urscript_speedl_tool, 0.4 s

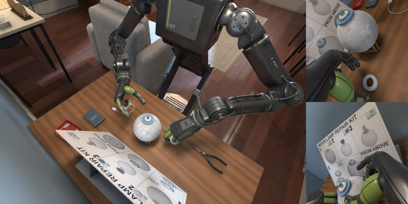R -46 535 363, 72 27 -64, -66 1 -75, 44, tips 15 6 124, 15 87 125, 6 43 74, -10 41 66, -21 40 59. L 131 635 294, 0 100 -1, 97 0 24, 60, tips 15 -9 124, 24 -84 125, 6 -84 125, -10 -40 66, -21 -39 60. Base. Camera 699, 4 80 60, 100 -5 0

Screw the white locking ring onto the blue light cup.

speedl(in_tool([-0.001, -0.003, 0.006, 0.00, 0.01, -0.02]), a=5) # right
rq_move(139) # right
set_thumb([0.000, 0.000, 0.000]) # right
set_index([0.000, 0.000, 0.000]) # right
set_middle([0.000, 0.000, 0.000]) # right
set_ring([0.000, 0.000, 0.000]) # right
set_little([0.000, 0.000, 0.000]) # right
speedl(in_tool([0.000, 0.002, 0.007, 0.00, 0.00, 0.00]), a=5) # left
rq_move(95) # left
set_thumb([0.000, 0.000, 0.000]) # left
set_index([0.000, 0.000, 0.000]) # left
set_middle([0.000, 0.000, 0.000]) # left
set_ring([0.000, 0.000, 0.000]) # left
set_little([0.000, 0.000, 0.000]) # left
set_base([0.000, 0.000, 0.000])
